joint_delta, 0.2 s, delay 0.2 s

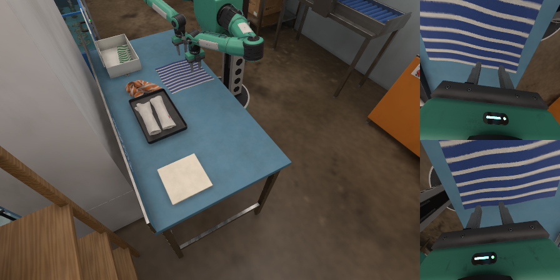R joints 103 5 -101 117 -82 76 19, 363 80 85, 0 -1 -100, 100 1 0, 41. L joints 118 72 -120 141 92 -81 -24, 367 298 87, 0 -1 -100, -100 1 0, 40. Torso joints 535. Base. Camera 865 1415 967, -28 -53 -80, -88 48 -1

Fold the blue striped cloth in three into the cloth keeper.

R487495485499481491505500 L479503490502472513503500 B500500500
